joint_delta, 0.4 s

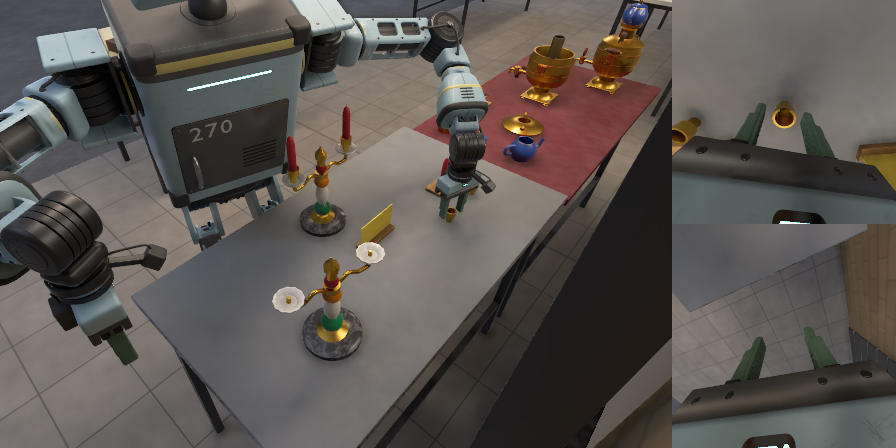R joints 102 55 -74 99 -93 101 -55, 497 -323 1042, 1 -1 -100, 99 14 1, 54. L joints 86 86 -103 107 76 -57 -156, 329 502 799, 0 1 -100, -3 -100 -1, 50. Torso joints 467. Base. Camera 932 -219 1565, -64 37 -68, 50 87 0

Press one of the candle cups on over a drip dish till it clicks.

L489490495489494516504500 B500500500
